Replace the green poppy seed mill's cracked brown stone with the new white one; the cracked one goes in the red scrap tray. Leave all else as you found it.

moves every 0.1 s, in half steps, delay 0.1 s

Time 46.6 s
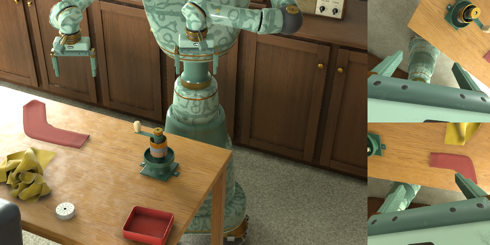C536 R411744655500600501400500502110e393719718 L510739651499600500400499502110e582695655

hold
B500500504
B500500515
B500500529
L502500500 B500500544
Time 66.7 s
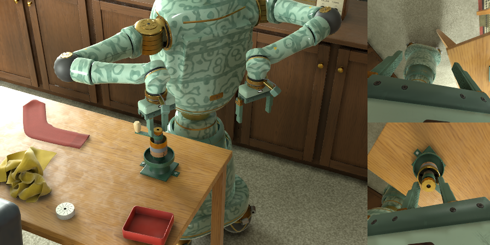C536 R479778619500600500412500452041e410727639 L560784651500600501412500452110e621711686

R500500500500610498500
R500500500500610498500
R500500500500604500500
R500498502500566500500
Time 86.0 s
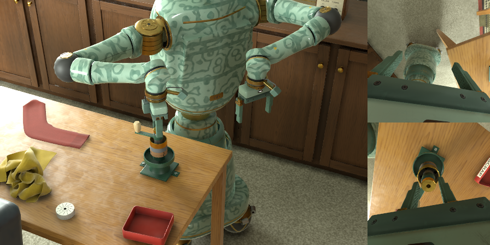C536 R479777619500600500514500401041e410727639 L560784651500600501412500452110e621711686

R500498502500610498500
R500498502500610498500
R500500500502612500500
R500500500502612500500
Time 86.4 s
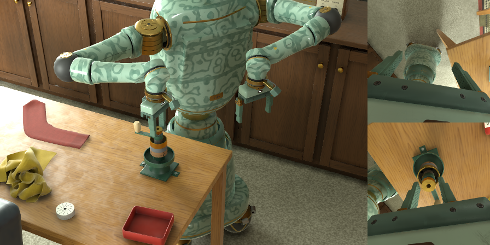C536 R479777619500600500439500421041e410727639 L560784651500600501412500452110e621711686

R500500500500610500500
R500498502500610498500
R500498502500610498500
R500498502500610500500
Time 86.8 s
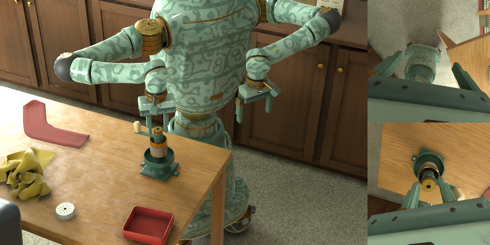C536 R479777619500600500400500490041e410727639 L560784651500600501412500452110e621711686

R500500500500602500500
R500500500500566500500
hold
R500498502
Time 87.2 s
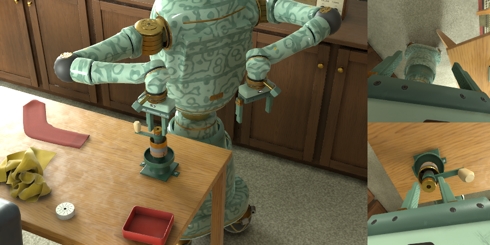C536 R479777619500600500412500547041e410727639 L560784651500600501412500452110e621711686

R500498502500500500476
hold
hold
hold
R500500500500492500500
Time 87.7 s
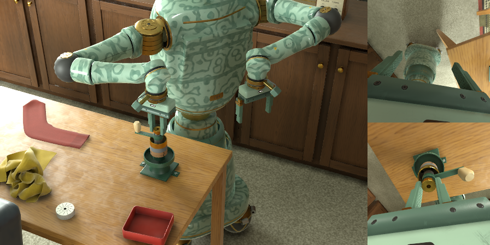C536 R479777619500600500412500548029e410727639 L560784651500600501412500452110e621711686

R500498500500454500500
R500498500498412500500
R500498502500392500500
R500498502500388500500
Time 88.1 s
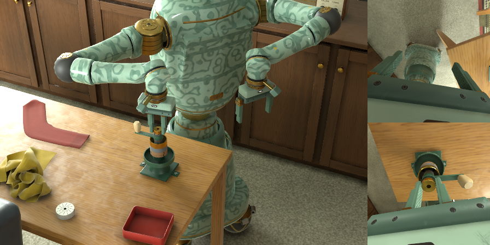C536 R479777619500600500402500517029e410727639 L560784651500600501412500452110e621711686

R500498502500386500500
R500498502500386500500e498494500
R500498502500388500500
R498500500500388500500
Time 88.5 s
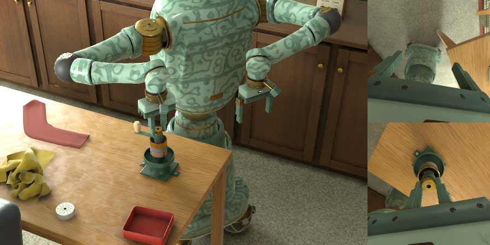C536 R479777619500600500420500440029e410727639 L560784651500600501412500452110e621711686

R498500500498386500500
R498500500498386502500
R498500500498388502500
R498500500498388502500
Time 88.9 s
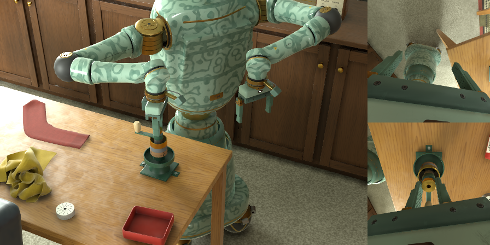C536 R479777619500600500490500400029e410727639 L560784651500600501412500452110e621711686

R498500500498386502500
R498500500498386500500
R498500500498388500500
R498500500498388500500
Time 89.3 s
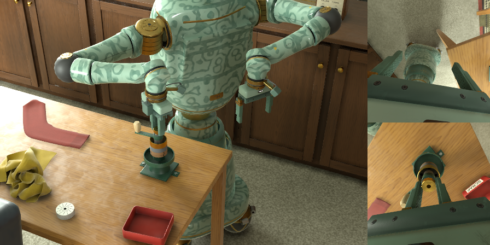C536 R479777619500600501566500425029e410728639 L560784651500600501412500452110e621711686

R498500500498386500500
R500500500498386500500
R500500500498386500500
R500500500498388500500
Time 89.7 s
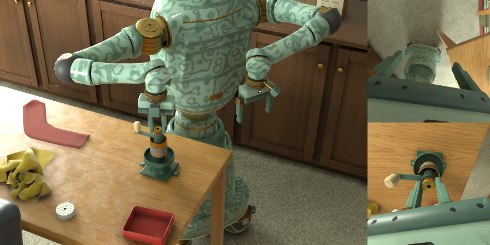C536 R479777619500600501600500497029e410728639 L560784651500600501412500452110e621711686

R500500500498388500500
R500500500498386500500e498494500
R500500500498386500500
R500500500498388500500
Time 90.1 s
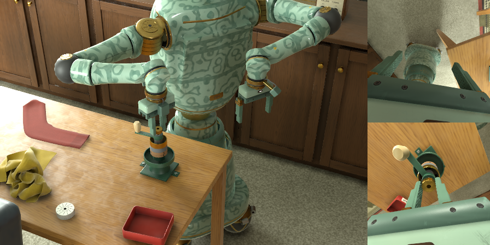C536 R479777619500600500570500572029e410728639 L560784651500600501412500452110e621711686

R500500500500388502500
R500498500500394502500
R500496500500432500500
R500492500
